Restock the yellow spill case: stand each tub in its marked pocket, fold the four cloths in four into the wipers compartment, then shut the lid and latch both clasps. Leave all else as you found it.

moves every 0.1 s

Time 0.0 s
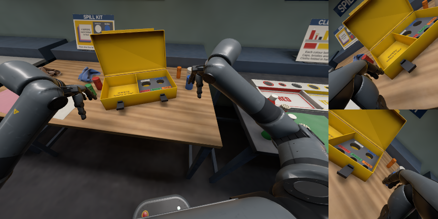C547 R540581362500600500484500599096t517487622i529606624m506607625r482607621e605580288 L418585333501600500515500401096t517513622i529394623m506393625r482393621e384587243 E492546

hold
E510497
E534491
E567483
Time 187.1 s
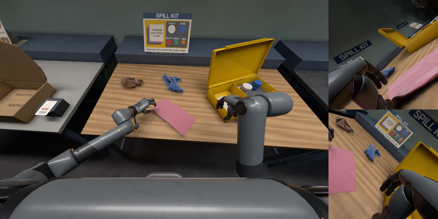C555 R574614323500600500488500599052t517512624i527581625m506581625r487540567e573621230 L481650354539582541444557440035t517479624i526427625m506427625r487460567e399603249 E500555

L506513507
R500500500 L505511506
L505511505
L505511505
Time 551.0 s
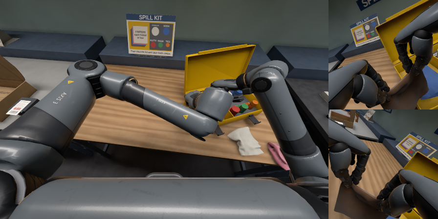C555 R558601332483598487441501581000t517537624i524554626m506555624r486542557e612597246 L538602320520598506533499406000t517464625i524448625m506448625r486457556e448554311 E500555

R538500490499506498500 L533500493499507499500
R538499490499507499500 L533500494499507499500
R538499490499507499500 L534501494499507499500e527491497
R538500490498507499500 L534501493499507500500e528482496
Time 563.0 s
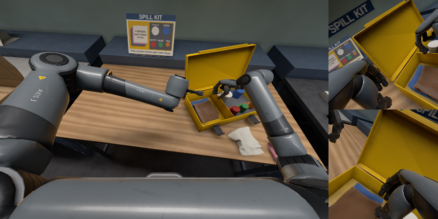C555 R584624362483598494464499593024t517527624i525567625m506567624r487540566e608598257 L527614352516598511479514403023t517473624i525433625m506434624r487460567e430548309 E500555

R510479482504501497500 L461491494504509502500
R512481480505501496500 L461491494504510503500
R513484479506502496500 L461491494505510503500e460487480
R514486479506502496500 L461491494505510503500e461486477
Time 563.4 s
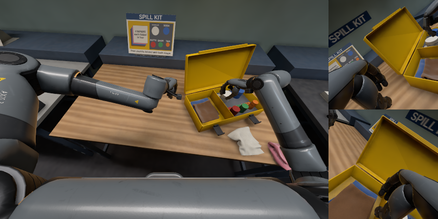C555 R589616354488599503466493594024t517527624i525567625m506567624r487540566e612597247 L510610350514598516465520408023t517473624i525433625m506434624r487460567e411543302 E500555

R513488481506502496500 L462491494505510502500e464488474
R512490483505502496500 L462492495505509502500
R509493486504502496500 L467493495504508502500
R507494489503501497500 L473494496503507502500
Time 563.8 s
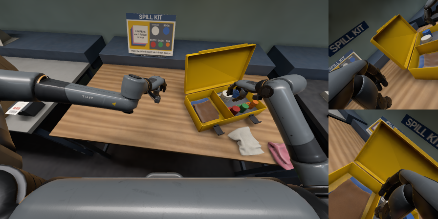C555 R595611347494599511469488594024t517527624i525567625m506567624r487540566e613597237 L495606348514597521453525416023t517473624i525433625m506434624r487460567e396539290 E500555

R506495492502501498500 L481496497502505502500
R505497494502501499500 L487497499501503501500
hold
L498500500
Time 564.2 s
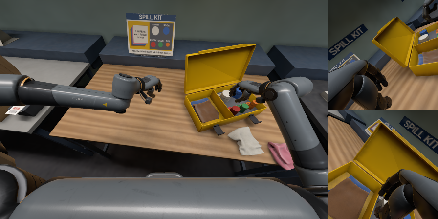C555 R596610345496599514469486594024t517527624i525567625m506567624r487540566e613597233 L490605347514597522449526418023t517473624i525433625m506434624r487460567e391537285 E500555

hold
hold
R503501496t500498500i500503500m500503500
R508502492501501500500t500497500
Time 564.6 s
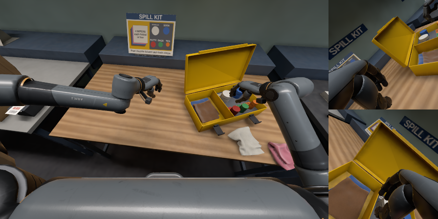C555 R597611344496599513469486594025t517526624i525568625m506568624r487540566e613597232 L490606347514597522449526418023t517473624i525433625m506434624r487460567e391537284 E500555

R513503487503502500500
R516504482504503501500
R521505477504504501500
R526507473505504501500
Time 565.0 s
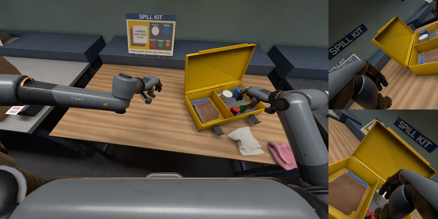C555 R605612336496598520474480595029t517524624i526570625m506570624r487540566e610598222 L490606347514597522449526418023t517473624i525433625m506434624r487460567e391537284 E500555

R529508469505505501500
R531508468506505501500
R531508468506505501500
R531509467506506501500
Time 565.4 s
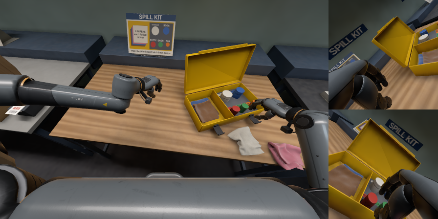C555 R617616324496596528481472594030t517524624i526570625m506570624r487540566e603600206 L490605347514597522449526418023t517473624i525433625m506434624r487460567e391537285 E500555

R531509467506506501500
R531509468506505501500e479502477
R531510467506505501500
R531511467506505501500
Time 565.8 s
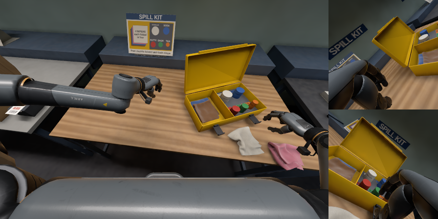C555 R632620308497592539491461592030t517524624i526570625m506570624r487540566e594600194 L490606347514597522449526418023t517473624i525433625m506434624r487460567e391537284 E500555

R531512467505505501500
R530512467506505501500
R529513467506504500500
R528514467506504500500
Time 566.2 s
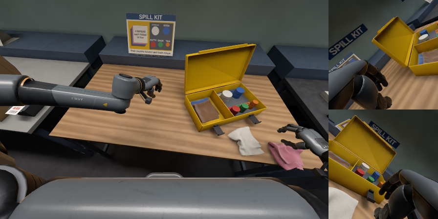C555 R645625294500588547497453588030t517524624i526570625m506570624r487540566e587601189 L490606347514597522449526418023t517473624i525433625m506434624r487460567e391537285 E500555

R528515467506504500500
R528516467506504500500
R528516467506504500500
R528516467506504500500
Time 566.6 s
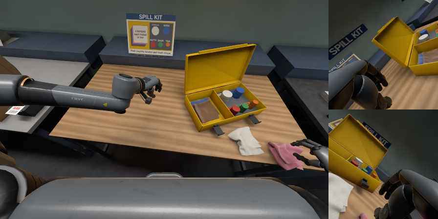C555 R658632280503583555502445583030t517524624i526570625m506570624r487540566e583603189 L490606347514597522449526418023t517473624i525433625m506434624r487460567e391537284 E500555

R528516467506503500500
R528516467506503500500
R528516467506504500500
R527517468506504500500
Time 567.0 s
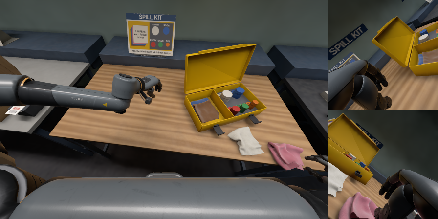C555 R670639266506578563507437577030t517524624i526570625m506570624r487540566e585605193 L490606347514597522449526418023t517473624i525433625m506434624r487460567e391537284 E500555

R524520472506503500500
R520523478505502499500
R514524486504502499500
R509523492502501500500
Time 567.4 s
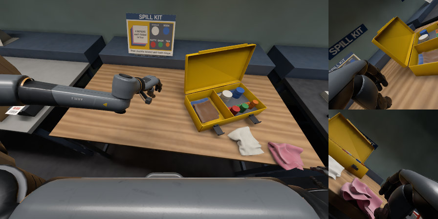C555 R677648258508573568508431572030t517524624i526570625m506570624r487540566e591605199 L490606347514597522449526418023t517473624i525433625m506434624r487460567e391537285 E500555

R505521496501500500500
R504519497501500500500
R503515498501501500500
R503511498501501500500
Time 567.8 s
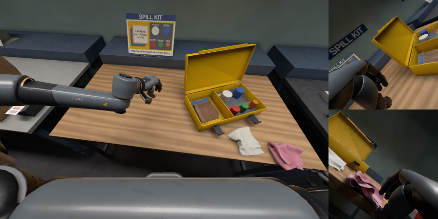C555 R679656257509571570509429570030t517524624i526570625m506570624r487540566e596605204 L490606347514597522449526418023t517473624i525433625m506434624r487460567e391537284 E500555

R501506499
hold
hold
hold
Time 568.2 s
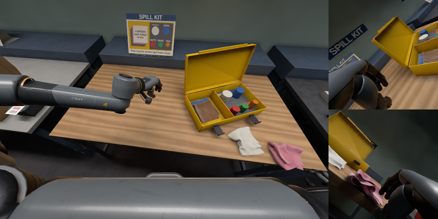C555 R679657257509571570509429570030t517524624i526570625m506570624r487540566e597604205 L490606347514597522449526418023t517473624i525433625m506434624r487460567e391537284 E500555

R500501503t500504500i500497500m500498500
R500502506t500505500i500495500m500495500
R500503507
R500503507t500503500m500499500
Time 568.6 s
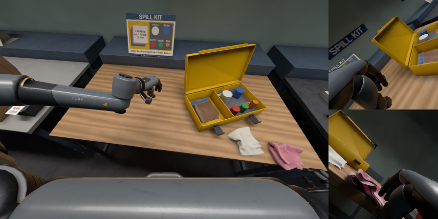C555 R679658259509571570509429570021t517528624i525565625m506565624r487540566e597605206 L490606347514597522449526418023t517473624i525433625m506434624r487460567e391537284 E500555

R500502508t501509498i500496499m500497499r500500498
R500501508t500502500i500498500m500499500r500501500
R500500507t500498500i500501500r500500501
R501500506
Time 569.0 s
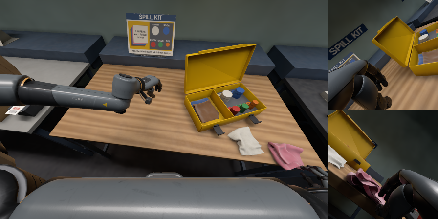C555 R679659262509571570509429570017t517531623i525564625m506564624r487540567e597605208 L490606347514597522449526418023t517473624i525433625m506434624r487460567e391537284 E500555

R501500505i500501500
R500500505
R500500505
R500500505
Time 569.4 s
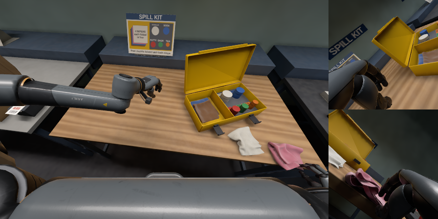C555 R680659265509571570509429570019t517529623i525565625m506564624r487540567e598606209 L490606347514597522449526418023t517473624i525433625m506434624r487460567e391537284 E500555

hold
hold
hold
R502500502
R503500504
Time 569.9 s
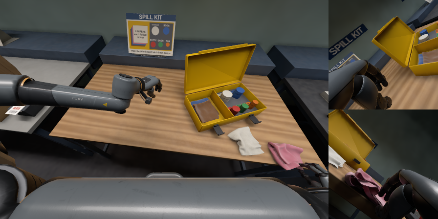C555 R680659265509571570509429570019t517529623i525565625m506564624r487540567e598606209 L490606347514597522449526418023t517473624i525433625m506434624r487460567e391537285 E500555

R502500505
R501499505
R500498505
R500497505
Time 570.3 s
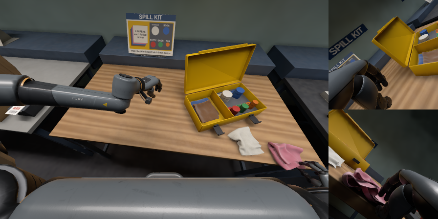C555 R680658267509571570509429570019t517529623i525565625m506564624r487540567e598606210 L490606347514597522449526418023t517473624i525433625m506434624r487460567e391537284 E500555

R500496504
R500496503
R500497503
R501497503
